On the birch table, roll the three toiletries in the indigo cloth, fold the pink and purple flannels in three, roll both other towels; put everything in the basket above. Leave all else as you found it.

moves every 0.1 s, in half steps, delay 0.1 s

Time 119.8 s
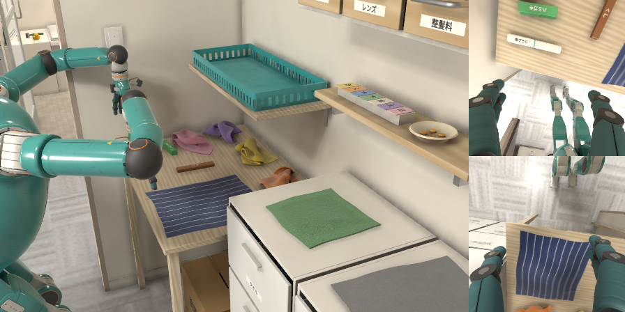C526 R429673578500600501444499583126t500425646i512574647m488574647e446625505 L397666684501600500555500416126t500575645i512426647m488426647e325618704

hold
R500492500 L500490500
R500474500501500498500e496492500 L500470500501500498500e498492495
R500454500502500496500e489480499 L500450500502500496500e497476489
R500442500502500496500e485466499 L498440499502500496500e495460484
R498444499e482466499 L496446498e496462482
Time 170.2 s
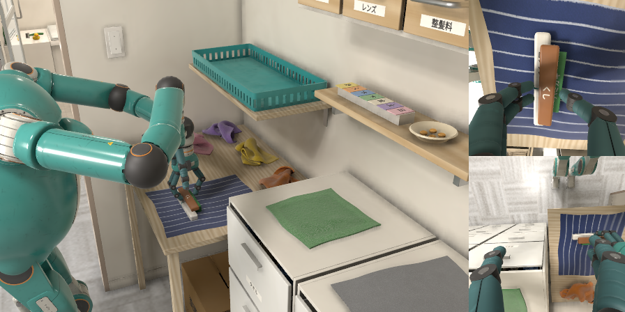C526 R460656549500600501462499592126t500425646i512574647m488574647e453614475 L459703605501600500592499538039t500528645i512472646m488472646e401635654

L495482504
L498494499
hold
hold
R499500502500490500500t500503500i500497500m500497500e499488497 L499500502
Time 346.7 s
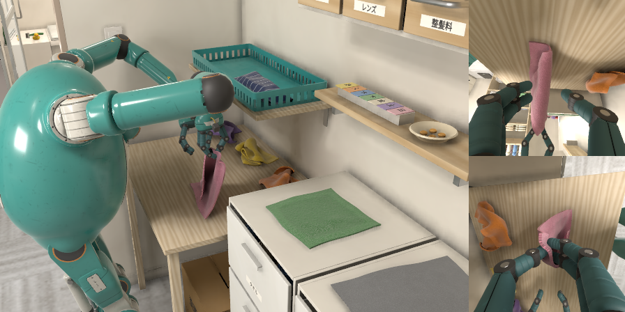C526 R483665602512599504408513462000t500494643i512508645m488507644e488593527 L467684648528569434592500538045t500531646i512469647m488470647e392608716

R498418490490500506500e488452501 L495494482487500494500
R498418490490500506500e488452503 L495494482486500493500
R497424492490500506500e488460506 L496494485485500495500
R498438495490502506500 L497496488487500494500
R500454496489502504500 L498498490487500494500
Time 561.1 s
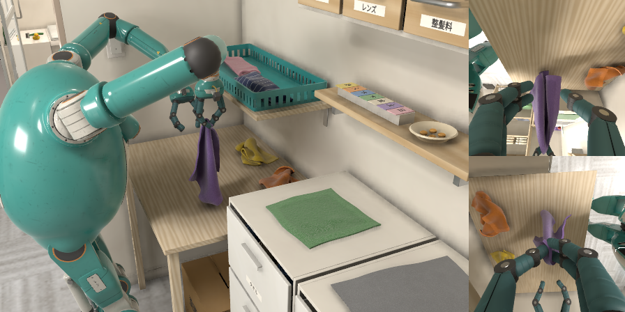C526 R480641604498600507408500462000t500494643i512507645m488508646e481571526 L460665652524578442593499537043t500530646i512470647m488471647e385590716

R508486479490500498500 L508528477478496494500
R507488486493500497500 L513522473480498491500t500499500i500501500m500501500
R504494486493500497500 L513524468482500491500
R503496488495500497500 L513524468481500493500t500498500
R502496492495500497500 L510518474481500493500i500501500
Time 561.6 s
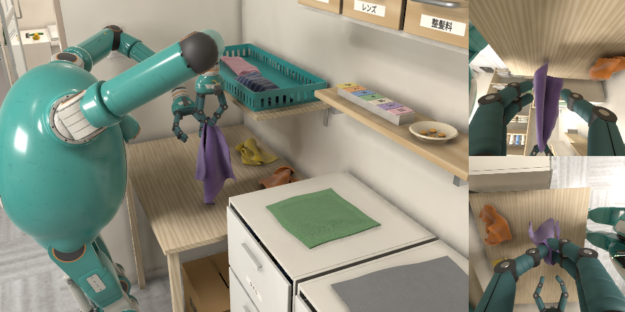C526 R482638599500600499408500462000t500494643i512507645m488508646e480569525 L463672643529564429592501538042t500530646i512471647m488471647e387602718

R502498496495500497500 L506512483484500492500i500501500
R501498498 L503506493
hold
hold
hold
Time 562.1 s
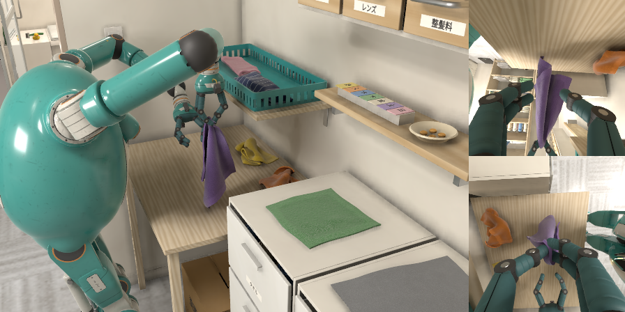C526 R482638598502600497408500462000t500494643i512507645m488508646e479568526 L464673641531558424592500538040t500529646i512472647m488471647e386608718

hold
L500500500498500499500
hold
hold
hold
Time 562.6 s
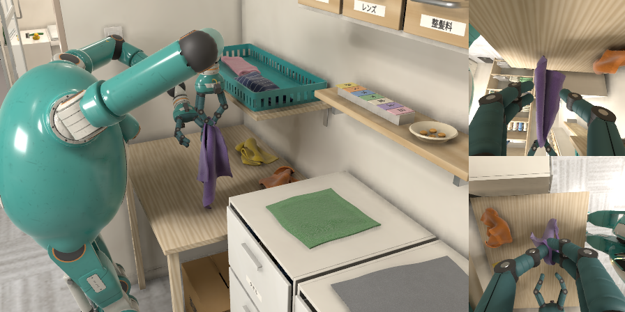C526 R482638598502600497408500462000t500494643i512507645m488508646e480568526 L464673641531557424592500538040t500529646i512472647m488471647e386608718

hold
hold
hold
hold
hold
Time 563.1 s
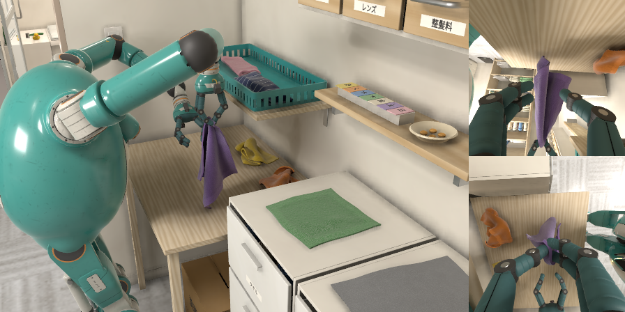C526 R482638598502600497408500462000t500494643i512507645m488508646e480568526 L464673641531557424592500538040t500529646i512472647m488471647e386608718

hold
hold
hold
hold
hold
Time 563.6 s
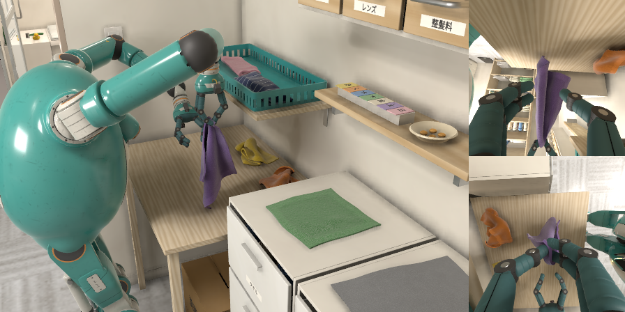C526 R482638598502600497408500462000t500494643i512507645m488508646e479568526 L464673641531557424592500538040t500529646i512472647m488471647e386608718

hold
hold
hold
hold
hold
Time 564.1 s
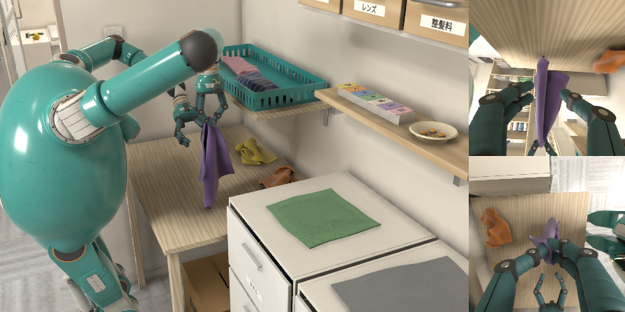C526 R482638598502600497408500462000t500494643i512507645m488508646e480568526 L464673641531557424592500538040t500529646i512472647m488471647e386608718

hold
hold
hold
hold
hold
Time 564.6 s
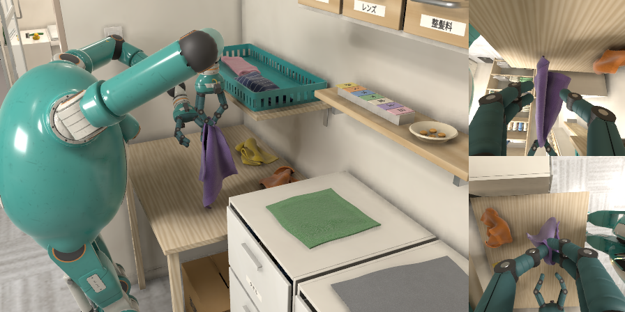C526 R482638598502600497408500462000t500494643i512507645m488508646e480568526 L464673641531557424592500538040t500529646i512472647m488471647e386608718

hold
hold
hold
hold
hold
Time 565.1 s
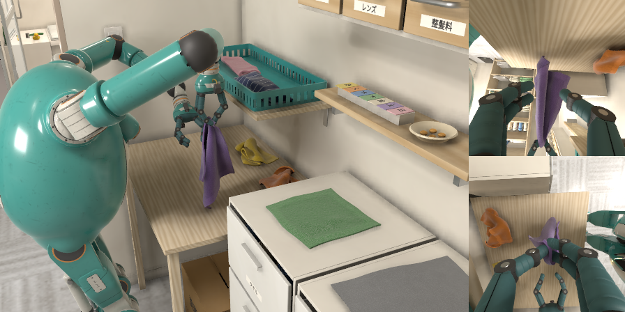C526 R482638598502600497408500462000t500494643i512507645m488508646e480568526 L464673641531557424592500538040t500529646i512472647m488471647e386608718

hold
hold
hold
hold
hold
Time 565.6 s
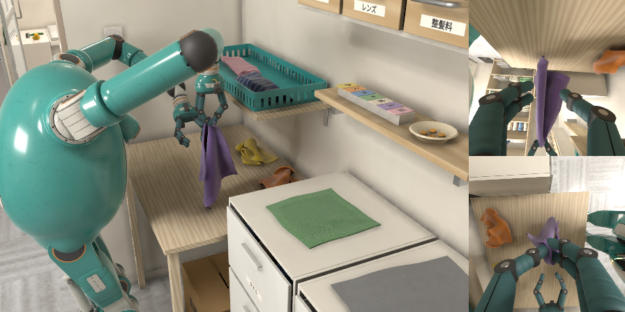C526 R482638598502600497408500462000t500494643i512507645m488508646e480568526 L464673641531557424592500538040t500529646i512472647m488471647e386608718

hold
hold
hold
hold
hold
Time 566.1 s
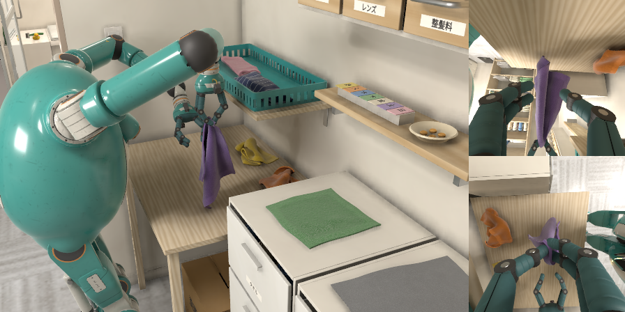C526 R482638598502600497408500462000t500494643i512507645m488508646e480568526 L464673641531557424592500538040t500529646i512472647m488471647e386608718

hold
hold
hold
hold
hold
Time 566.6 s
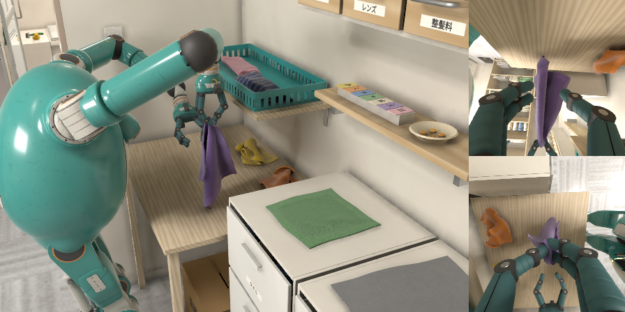C526 R482638598502600497408500462000t500494643i512507645m488508646e480568526 L464673641531557424592500538040t500529646i512472647m488471647e386608718

hold
hold
hold
hold
hold
hold
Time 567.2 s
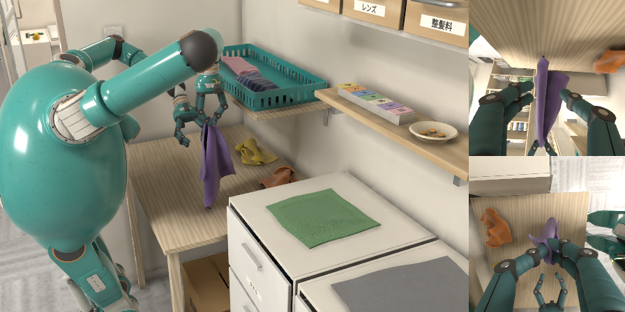C526 R482638598502600497408500462000t500494643i512507645m488508646e480568526 L464673641531557424592500538040t500529646i512472647m488471647e386608718

hold
hold
hold
R499490502500512500500
R497480501500526500500
R498484499500538500500
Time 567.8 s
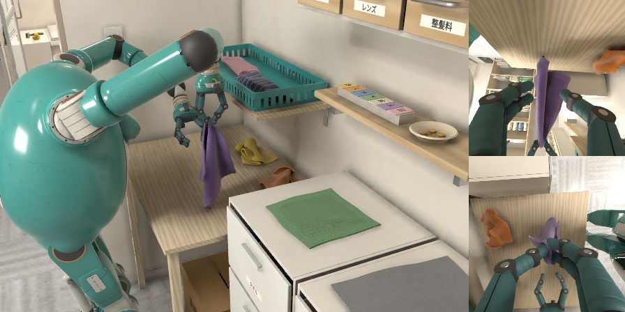C526 R482637599501600497406500465000t500494643i512507645m488508646e479568526 L464673641531557424592500538040t500529646i512472647m488471647e386608718

R500494500501548498500e491486500
R500500500501554498500
R500500500501558498500
R500502500501562498500e492486503
R500500500501564498500
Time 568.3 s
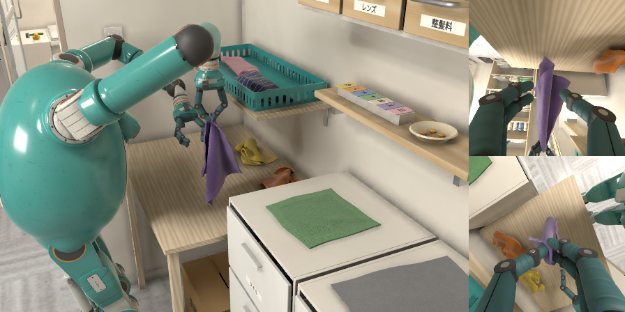C526 R482635598501600497401501517000t500494643i512507645m488508646e477564527 L464673641531557424592500538040t500529646i512472647m488471647e386608718

R500498500501566498500
R500500500501566498500e489482504
R500500500502568496500
R498500499500570496500
R500498500501572498500
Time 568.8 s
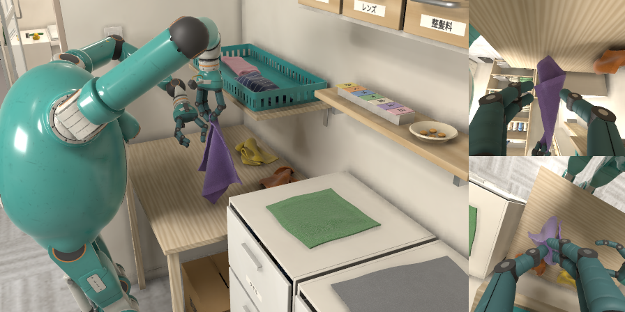C526 R482635598501600497431503572000t500494643i512507645m488508646e474559527 L464673641531557424592500538040t500529646i512472647m488471647e386608718

R500500500501572498500e488482507
R500500500501570498500
R500498500501570498500
R500498500499570497500i500492497e486482507
R500500500499568497500
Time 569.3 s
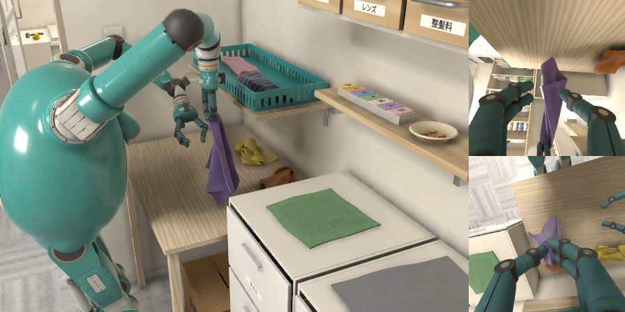C526 R482635598501600497492503600000t500494643i512507645m488508646e471555529 L464673641531557424592500538040t500529646i512472647m488471647e386608718

R500500500501566498500e485482508
R500502500501566498500m500490496
R500500500502562496500t500511495
R500500500501558498500e484482510
R500498500501556498500
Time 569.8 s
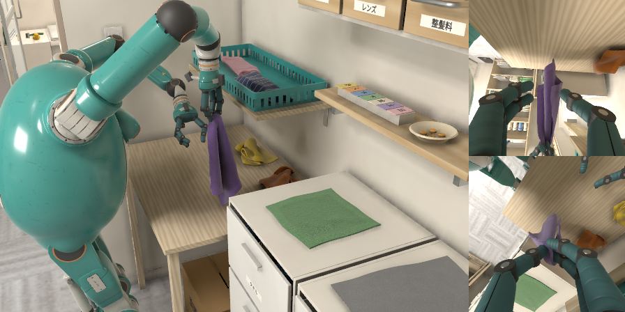C526 R482635599501600497546502589000t500494643i512506645m488508646e468552531 L464673641531557424592500538040t500529646i512472647m488471647e386608718

R500498500499550497500i500491496m500489495
R500498500501530498500
hold
hold
hold
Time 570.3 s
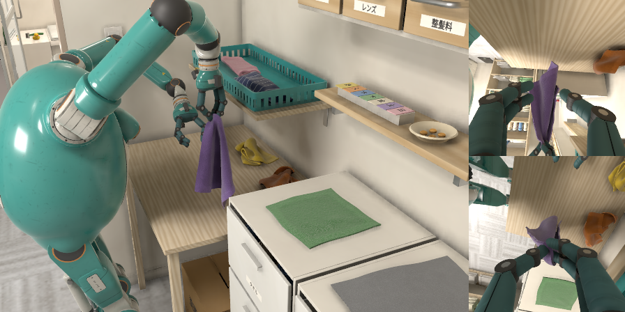C526 R482635598501600497574501567000t500494643i512506645m488508646e465549532 L464673641531557424592500538040t500529646i512472647m488471647e386608718

hold
hold
hold
hold
hold
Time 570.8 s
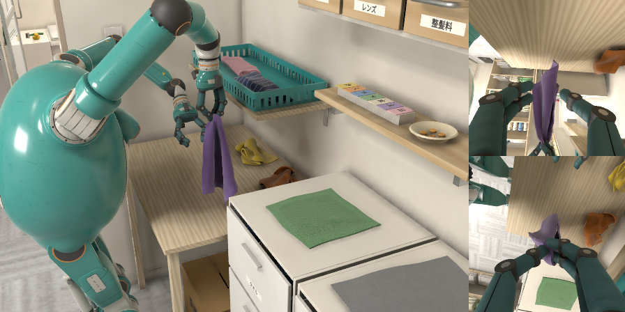C526 R482635599501600497574501567000t500494643i512506645m488508646e465549532 L464673641531557424592500538040t500529646i512472647m488471647e386608718

hold
hold
hold
hold
hold
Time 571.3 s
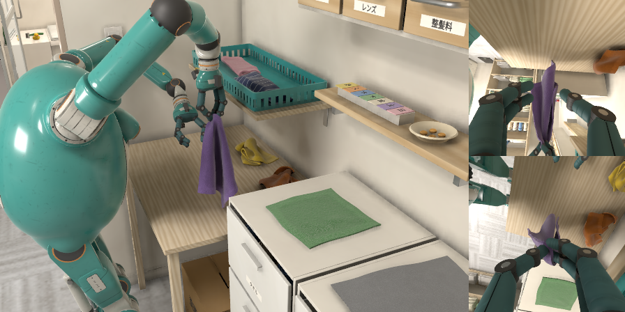C526 R482635599501600497574501567000t500494643i512506645m488508646e465549532 L464673641531557424592500538040t500529646i512472647m488471647e386608718

hold
hold
hold
hold
hold
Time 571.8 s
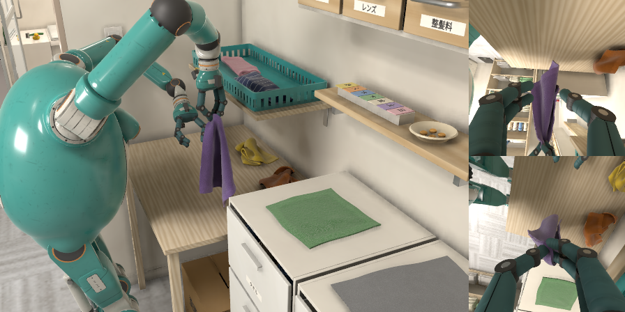C526 R482635599501600497574501567000t500494643i512506645m488508646e465549532 L464673641531557424592500538040t500529646i512472647m488471647e386608718

hold
hold
hold
hold
hold
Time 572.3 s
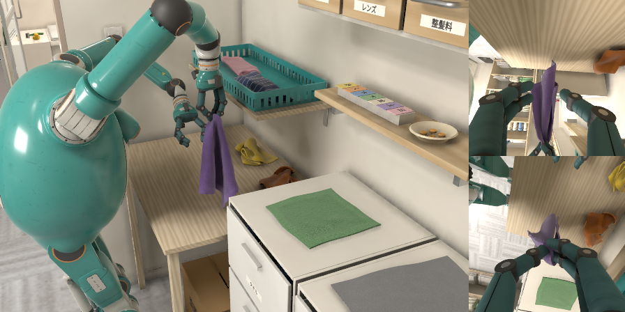C526 R482635599501600497574501567000t500494643i512506645m488508646e465549532 L464673641531557424592500538040t500529646i512472647m488471647e386608718

hold
hold
hold
hold
hold
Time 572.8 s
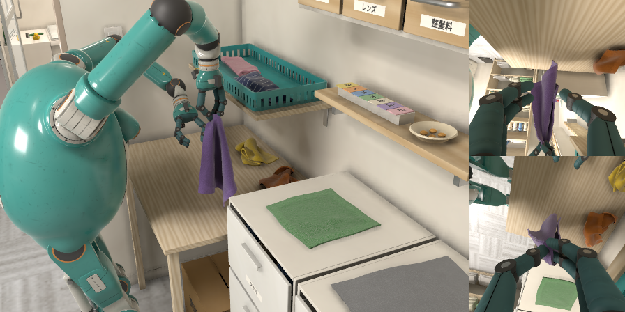C526 R482635599501600497574501567000t500494643i512506645m488508646e465549532 L464673641531557424592500538040t500529646i512472647m488471647e386608718

hold
hold
hold
hold
hold
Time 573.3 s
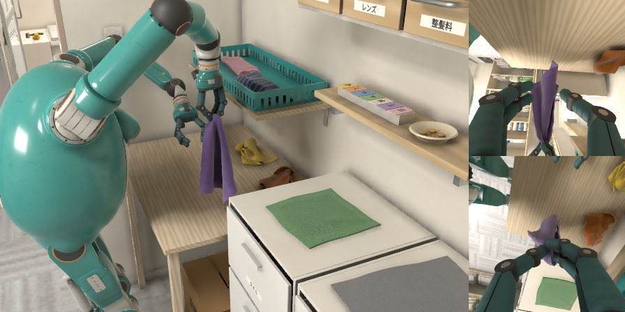C526 R482635599501600497574501567000t500494643i512506645m488508646e465549532 L464673641531557424592500538040t500529646i512472647m488471647e386608718

hold
hold
hold
hold
hold
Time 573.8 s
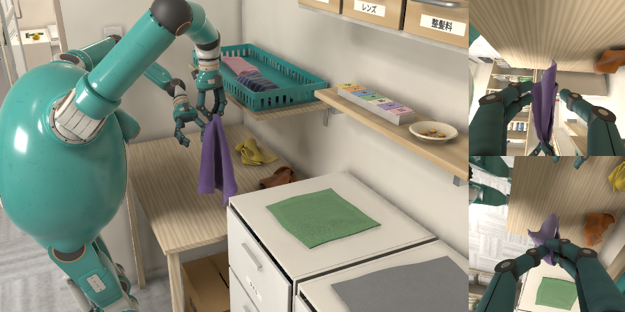C526 R482635599501600497574501567000t500494643i512506645m488508646e465549532 L464673641531557424592500538040t500529646i512472647m488471647e386608718

hold
hold
hold
hold
hold
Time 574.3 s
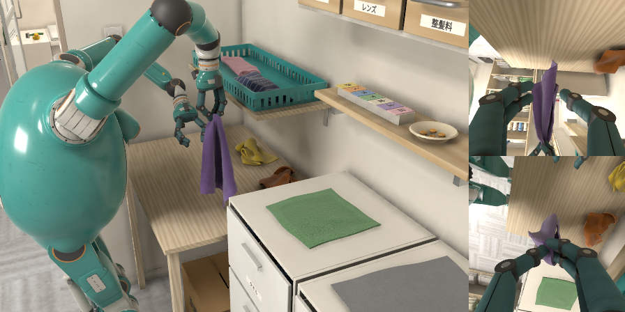C526 R482635599501600497574501567000t500494643i512506645m488508646e465549532 L464673641531557424592500538040t500529646i512472647m488471647e386608718

hold
hold
L507500490t500497499i500502499m500503499
L519502478498500499500t500494499i500505499m500505499
L536504462t500497499i500502499m500503499
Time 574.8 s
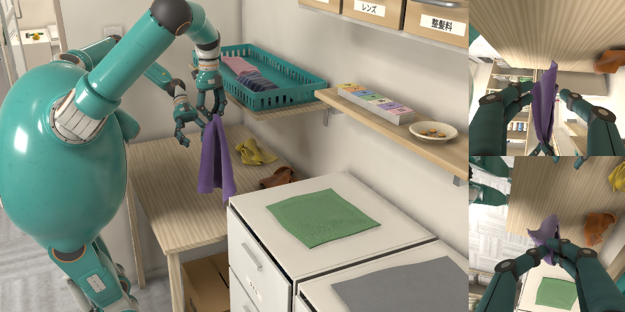C526 R482635599501600497574501567000t500494643i512506645m488508646e465549532 L465673640531557424592500538038t500528645i512472646m488472647e389609717

L546506449498500499500t500493498i500505499m500505499
R500500500 L555506440496500498500t500499500i500500501m500501500
L559506437t500495500i500503500m500504500
L555504440498500499500t500500502i500501501m500501501
L550506446498498499500t500499500i500502500m500501500
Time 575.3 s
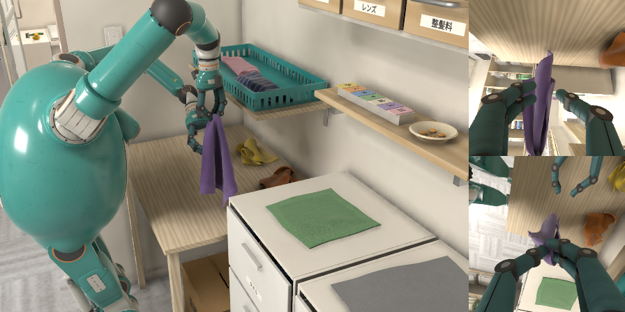C526 R482635599501600497574501567000t500494643i512506645m488508646e465549532 L479674624531554422593500538028t500522645i512476646m488477646e407614709

L538504458496498498500t500494498i500506499m500506499
L524502472t500498500i500501500m500501500
L512502488t500493499i500504499m500505499
Lt500503502i500500501m500500501
Lt500503501
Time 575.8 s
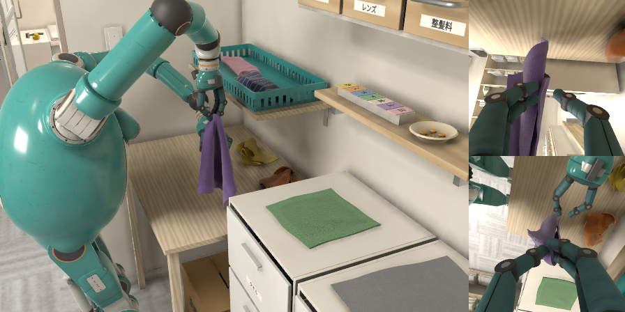C526 R482635599501600497574501567000t500494643i512506645m488508646e465549532 L487675616532553421592500538020t500517644i512480646m488481646e413616704

hold
hold
hold
hold
hold
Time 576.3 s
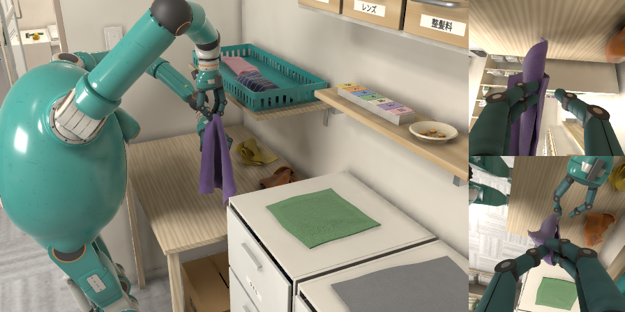C526 R482635599501600497574501567000t500494643i512506645m488508646e465549532 L487675616532553421592500538024t500521646i512479647m488480647e413616704

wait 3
L500502496
L498504490
L498504486
L501504485501500498500
L502506486
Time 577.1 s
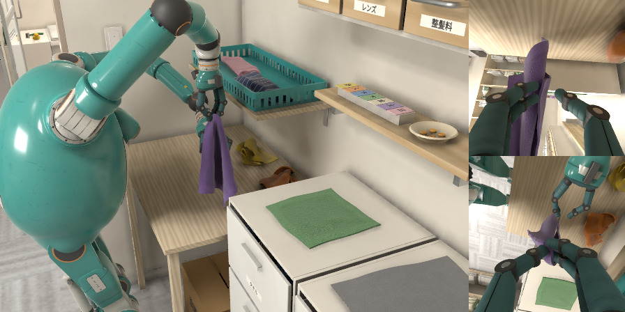C526 R482635599501600497574501567000t500494643i512506645m488508646e465549532 L487676614532553421592500538024t500521646i512479647m488480647e414616704

L503508488
L504508491
L505508489t500499500i500501500m500501500
L508510488
L510510487
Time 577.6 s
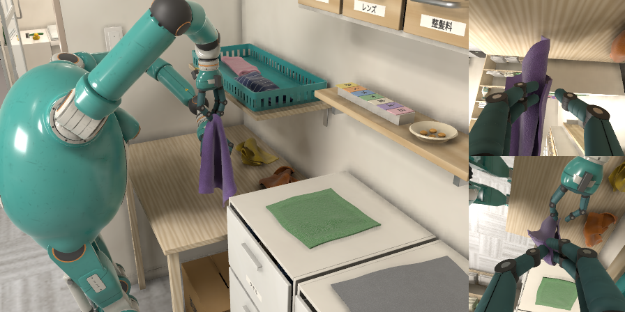C526 R482635599501600497574501567000t500494643i512506645m488508646e465549532 L488678611533553422592500538023t500521645i512480647m488481647e417618701

L511508490t500495499i500504499m500504499
L510506494t500499500i500501500m500501500
Li500501500
hold
hold
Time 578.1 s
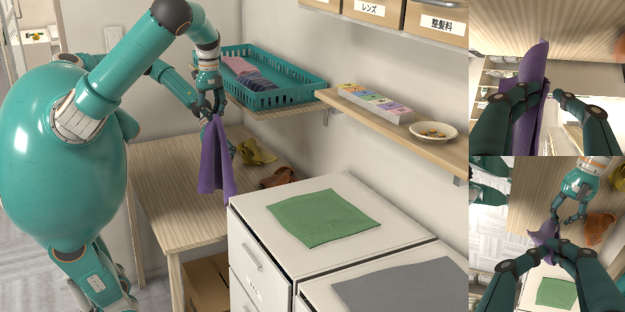C526 R482635599501600497574501567000t500494643i512506645m488508646e465549532 L490680609533553422592500538019t500518645i512482647m488482647e419619699

hold
hold
hold
hold
hold
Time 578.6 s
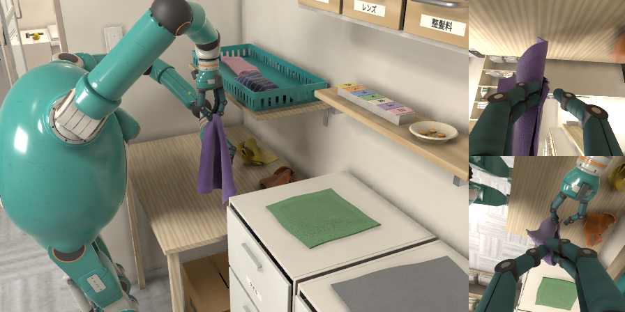C526 R482635599501600497574501567000t500494643i512506645m488508646e465549532 L490680609533553422592499538020t500519645i512482647m488482647e419619699

hold
hold
hold
hold
hold
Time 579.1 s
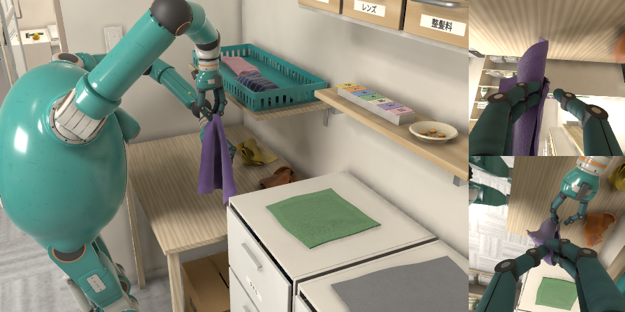C526 R482635599501600497574501567000t500494643i512506645m488508646e465549532 L490680609533553422592499538020t500519645i512482647m488482647e419619699

hold
hold
hold
hold
hold
